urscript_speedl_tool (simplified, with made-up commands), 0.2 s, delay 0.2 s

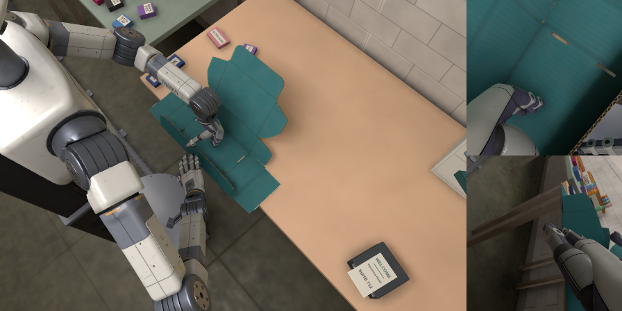R -200 1149 374, 26 90 34, -51 -17 84, 30, tips 56 104 74, 27 144 97, 4 153 102, -16 142 101, -35 122 87. L -186 1081 489, -60 75 -29, -67 -66 -33, 96, tips 15 12 123, 21 -103 125, 4 -103 125, -12 -108 121, -28 -104 102. Camera 1933, -7 92 38, 100 7 0

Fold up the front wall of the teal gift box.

right: speedl(in_tool([-0.033, -0.010, 0.036, 0.10, -0.13, -0.11]), a=5)
right: rq_move(177)
right: set_thumb([0.000, 0.000, 0.000])
right: set_index([0.000, 0.000, 0.000])
right: set_middle([0.000, 0.000, 0.000])
right: set_ring([-0.001, 0.006, -0.002])
right: set_little([-0.007, -0.001, -0.003])
left: speedl(in_tool([0.000, 0.000, 0.000, 0.00, 0.00, 0.00]), a=5)
left: rq_move(0)
left: set_thumb([0.000, 0.000, 0.000])
left: set_index([0.000, -0.005, -0.001])
left: set_middle([0.000, -0.007, -0.002])
left: set_ring([0.001, 0.001, 0.005])
left: set_little([0.000, 0.000, 0.000])
